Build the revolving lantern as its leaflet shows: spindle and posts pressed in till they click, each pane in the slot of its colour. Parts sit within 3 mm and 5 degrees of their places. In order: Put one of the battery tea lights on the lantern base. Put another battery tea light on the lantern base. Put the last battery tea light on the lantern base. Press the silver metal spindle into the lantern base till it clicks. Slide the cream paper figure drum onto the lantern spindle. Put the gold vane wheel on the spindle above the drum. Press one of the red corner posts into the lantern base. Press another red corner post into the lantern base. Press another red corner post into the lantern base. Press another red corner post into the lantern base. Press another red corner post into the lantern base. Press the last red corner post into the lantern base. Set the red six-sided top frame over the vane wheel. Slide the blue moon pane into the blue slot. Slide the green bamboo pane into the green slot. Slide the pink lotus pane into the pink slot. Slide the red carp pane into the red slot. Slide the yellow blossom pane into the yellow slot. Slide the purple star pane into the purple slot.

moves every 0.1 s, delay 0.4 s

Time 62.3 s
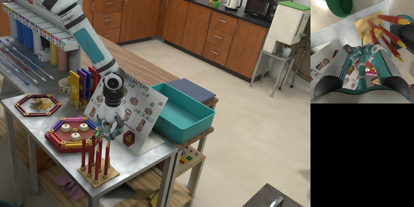C530 R483686494500600501413499549007t500489647i512496647m507509648r492510647l488496647e414549497

Rt500511493i485504489m490484488r508488489l513504490
Rt500516490i481506483m486480483r513483482l519507483
Rl519507483
R498498500m486480484
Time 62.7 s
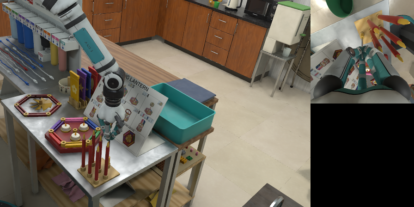C530 R483686494500600500413499549003t500491648i510497651m505508651r495508650l491497650e414549497

R498494500t500515491i482505487l519506486
R498489500t500516490m485480484r513483485
R498485501m485479483r513482484l520506486
R496482503l520506485
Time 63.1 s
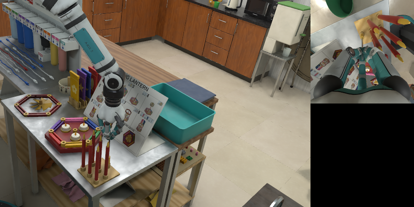C530 R483686494500600500413499549000t500492647i508498647m504507650r495507647l492498646e414549497

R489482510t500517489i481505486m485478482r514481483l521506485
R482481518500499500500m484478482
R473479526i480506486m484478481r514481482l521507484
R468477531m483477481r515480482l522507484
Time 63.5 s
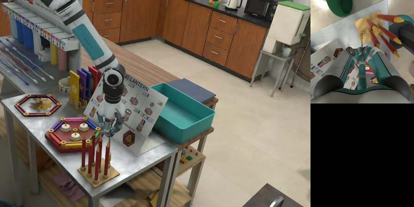C530 R483682495500600500413500549000t500492647i508498647m504507650r495507647l492498646e412546497

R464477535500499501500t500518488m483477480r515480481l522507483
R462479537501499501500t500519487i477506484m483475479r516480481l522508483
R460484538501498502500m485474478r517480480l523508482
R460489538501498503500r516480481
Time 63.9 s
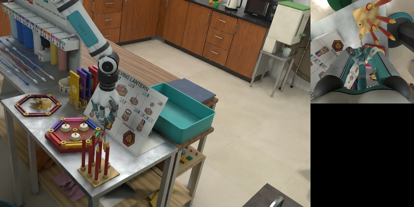C530 R473673506500600500413500548000t500492647i509498647m503508649r495506646l493498646e404535503

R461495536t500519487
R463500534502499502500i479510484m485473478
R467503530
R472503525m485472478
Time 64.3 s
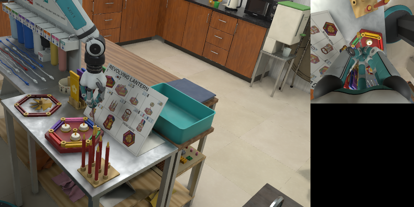C530 R457666522498600501411498546000t500493647i508496647m502509649r494506647l493497646e394525510

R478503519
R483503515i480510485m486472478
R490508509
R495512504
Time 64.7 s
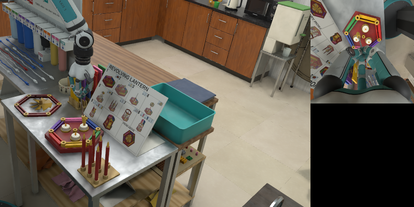C530 R445667535496600502411496545000t500493646i508496647m503509649r494506647l494498645e390522515

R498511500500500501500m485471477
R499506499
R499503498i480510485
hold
